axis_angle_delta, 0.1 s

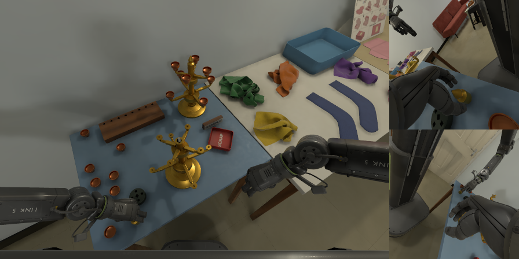R 293 -181 182, 0 0 -100, -26 97 0, 20, tips 13 23 105, 20 56 105, 5 56 106, -8 34 55, -18 33 50. L 238 211 48, 0 0 -100, -3 100 0, 46, tips 13 -10 104, 20 -68 105, 5 -68 105, -8 -34 55, -18 -33 50. Base. Head 0 54. Camera 125 0 731, 58 0 -81, 0 -100 0

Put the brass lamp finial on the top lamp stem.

right gripper: 2.1; thumb: 0.0 0.0 0.0; index: 0.0 0.0 0.0; middle: 0.0 0.0 0.0; ring: 0.0 0.0 0.0; little: 0.0 0.0 0.0
left position: 0.0 0.0 -1.6; rotation: -0.34 0.94 -0.04 0.1; thumb: 0.0 0.0 0.0; index: 0.0 0.0 0.0; middle: 0.0 0.0 0.0; little: 0.0 0.0 0.0
base: 0.0 0.0 0.0
head: 0.1 0.0
